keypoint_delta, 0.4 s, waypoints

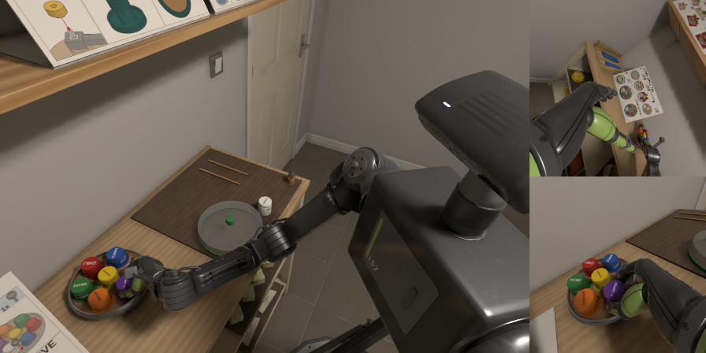R -325 740 426, -72 68 -9, -13 0 99, 40, tips 16 19 124, 24 74 125, 7 74 125, -11 43 56, -22 42 51. L 25 496 -62, -63 9 77, 72 -30 62, 96, tips 15 12 123, 21 -106 124, 4 -106 125, -13 -107 122, -28 -104 102. Base. Camera 795, 3 64 76, 100 -4 0

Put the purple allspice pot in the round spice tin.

R491503500509510512513511487t500504499i500497499m500498499r500500500l500500500 L500500500500500500500500500 B500500500
